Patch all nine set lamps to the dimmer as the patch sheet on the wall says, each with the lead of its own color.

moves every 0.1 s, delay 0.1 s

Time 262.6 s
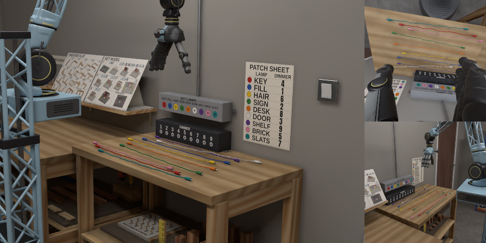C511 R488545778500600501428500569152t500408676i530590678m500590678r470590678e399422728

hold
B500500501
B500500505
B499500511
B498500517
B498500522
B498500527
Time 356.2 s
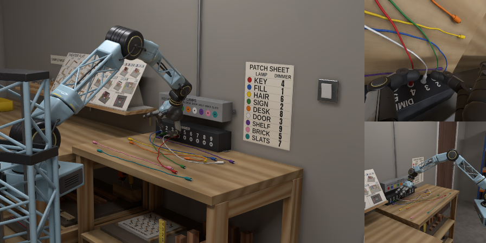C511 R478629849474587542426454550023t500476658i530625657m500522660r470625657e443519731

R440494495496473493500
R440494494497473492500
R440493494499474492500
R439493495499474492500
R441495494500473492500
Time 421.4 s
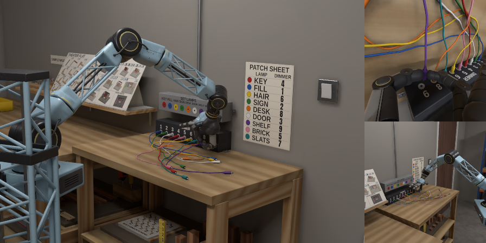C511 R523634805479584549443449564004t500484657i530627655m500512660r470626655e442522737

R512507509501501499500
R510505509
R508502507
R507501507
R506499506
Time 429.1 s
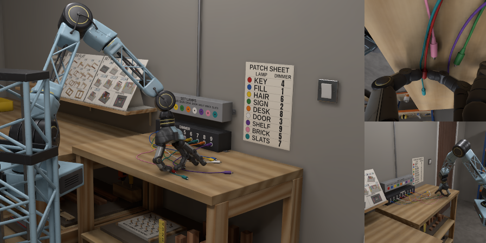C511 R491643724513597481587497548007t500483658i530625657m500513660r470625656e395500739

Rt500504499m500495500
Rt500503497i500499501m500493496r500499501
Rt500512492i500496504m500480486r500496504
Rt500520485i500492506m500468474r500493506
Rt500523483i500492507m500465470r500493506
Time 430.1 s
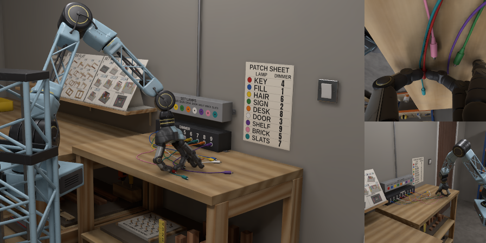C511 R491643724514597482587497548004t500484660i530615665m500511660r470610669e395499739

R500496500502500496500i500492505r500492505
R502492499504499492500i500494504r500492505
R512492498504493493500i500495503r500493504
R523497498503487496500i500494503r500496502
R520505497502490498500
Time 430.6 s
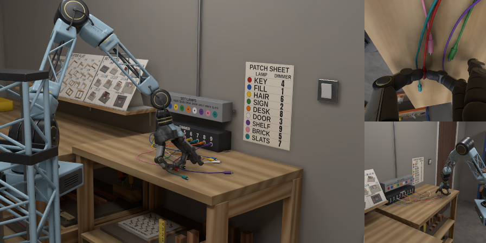C511 R497640723525596489581486556004t500484660i530605672m500511660r470599675e396494731

R510508498501495499500i500495503r500498501
R502506500i500495503
hold
R500500500i500498501r500499500
hold
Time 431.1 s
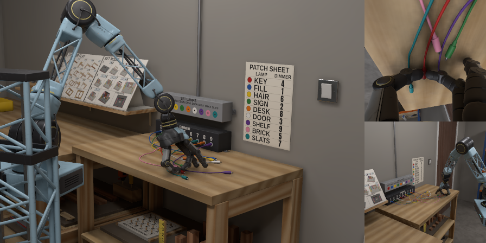C511 R499643723526596491579485560004t500483660i530598675m500511660r470597676e400494729

hold
Rr500498500
hold
Rt500514491m500480488r500499500
Rt500500499m500499500r500502500
Rt500499500m500501500
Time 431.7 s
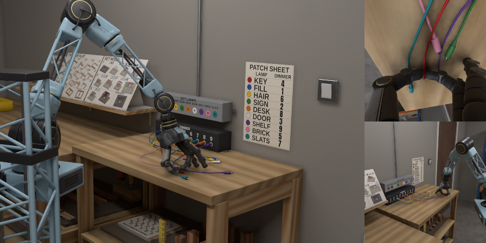C511 R499643723526596491579484560004t500483660i530598675m500511660r470594676e400494729

hold
Rt500498500m500501499
Rt500498500m500501500
Rt500495500i500502499m500505500r500502499
Rt500494499i500514492m500508500r500515492
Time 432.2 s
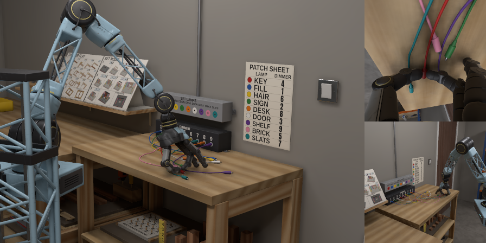C511 R499643723526596491579484560008t500481660i530598675m500512660r470596676e400494729

Rt500494499i500519487m500509500r500520487
Rt500497499i500517488r500519487
Rt500499499i500509493r500512491
Rr500509493
Rr500506495
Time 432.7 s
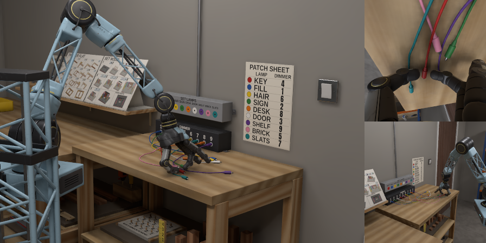C511 R499643723526596491579484560022t500476658i530617664m500522660r470620661e400494729

Ri500505496
R500501500499500501500i500505495
R500503500498500503500
R500504501497500504500i500504496
R501504500496500504500
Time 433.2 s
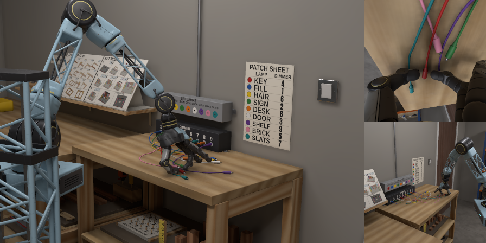C511 R499643723524596489579487560023t500476658i530621661m500522660r470624657e400495731

R500503500497500503500
hold
hold
Rt500501501i500504496m500498500
Rt500504501m500495500
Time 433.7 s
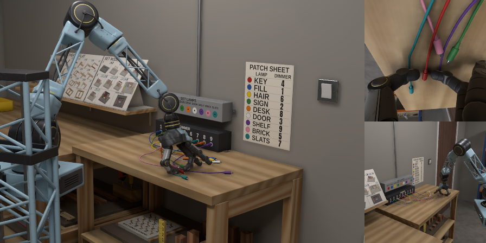C511 R499644723520597486579493560022t500476657i530621661m500522660r470624657e402498734

Rm500495500
R501502500t500504500m500494499
Rt500504500m500494499
Rm500495500
Rt500503500m500495500
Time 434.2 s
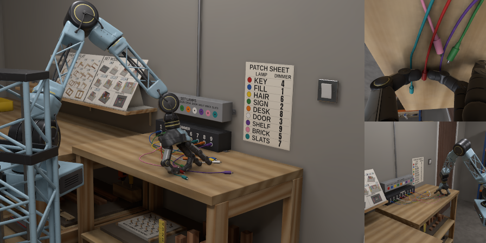C511 R499644723519597486579493560009t500481658i530620661m500513660r470624657e402498734

Rt500500501m500501500
Rt500508496i500503498m500486492r500498502
Rt500517490i500499500m500473481r500494505
Rt500523485i500495504m500466473r500493506
Ri500492506m500466473r500492506
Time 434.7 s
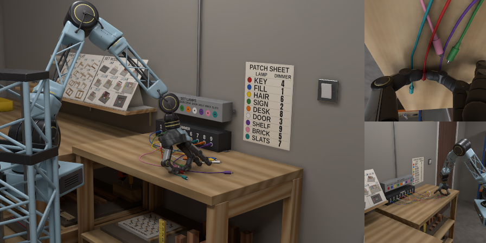C511 R499644723520597486579493560005t500482657i530619662m500511659r470619662e402498734

Rt500524484i500492506r500492506
Ri500492506m500465472r500492506
Ri500492505r500492505
Rt500525483i500492505r500492505
Ri500492505m500464471r500493504
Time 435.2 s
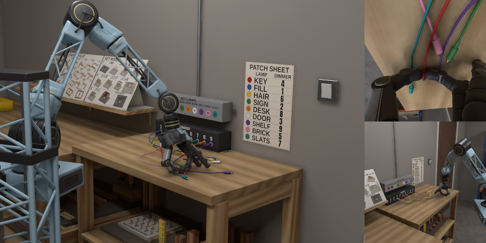C511 R499644723520597487579492560005t500483658i530613666m500511660r470607670e402497734

Ri500492505r500492504
hold
Ri500492505m500463470r500494503
Rt500525482i500492505r500494503
hold
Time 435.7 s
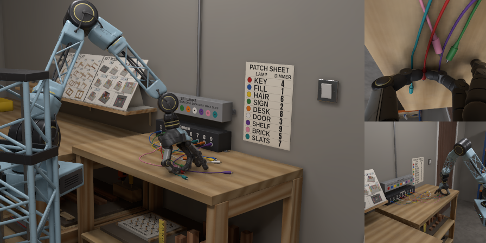C511 R499644723521597487579491560004t500483658i530612667m500510661r470597675e401497733

hold
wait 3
Rt500526482i500513489m500463469r500516491
Ri500520483r500522487
Rr500522486
Rr500519486
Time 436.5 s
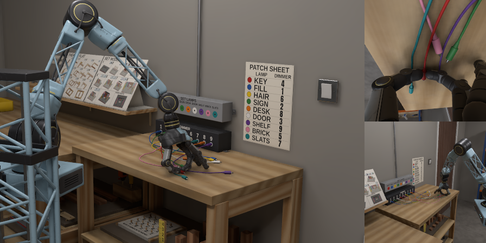C511 R499644723520597486579492560004t500483659i530626656m500511661r470612667e401497734

Ri500500501
Ri500496504
hold
hold
hold
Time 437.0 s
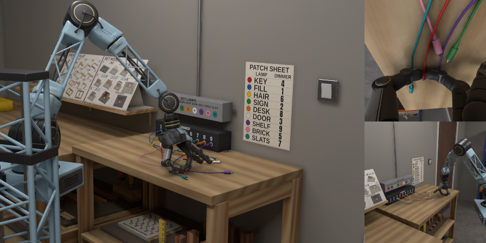C511 R499644723520597486579492560004t500483659i530625657m500511661r470626656e401498734

R500493499
R498483500
R491479501500505500500
R482482503500510500500e474497504
R474490505500515500500
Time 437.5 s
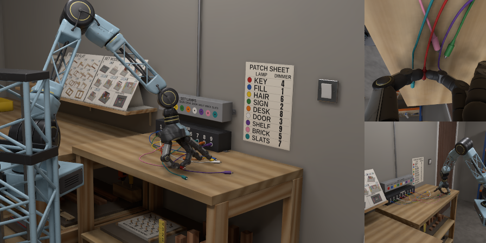C511 R497637723519597485582492556004t500483659i530624658m500511661r470626656e394495733

R468497506499518500500
R467502506499519500500
R470505506499517500500
R481510503500511500500
R492515501
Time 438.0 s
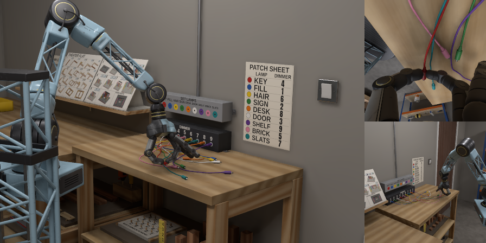C511 R481637727514597480596492528004t500483659i530624658m500511661r470626656e381498740

R499516500500501501500
R500513500
R500508500
hold
hold
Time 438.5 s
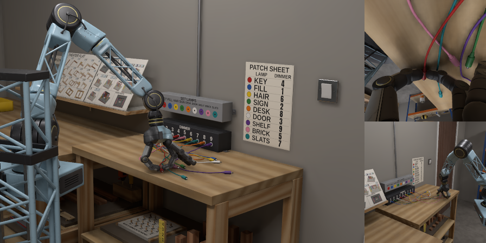C511 R480643727513597479596493526004t500483659i530624658m500511661r470626656e384500742

hold
hold
Rt500514492i500501499m500478487
Rt500500499i500501500m500499500
Rt500499500m500501500
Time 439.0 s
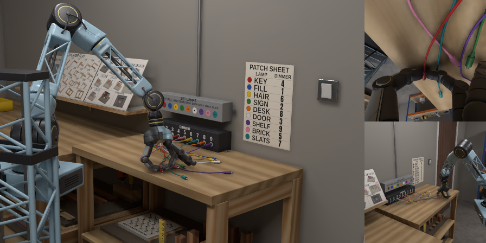C511 R480643727513597480596493526004t500483659i530623658m500511661r470626656e384500742

hold
Rt500499500i500499501
Rt500498500i500501500m500501500
Rt500494499m500505499
Rt500492499m500510499r500499501
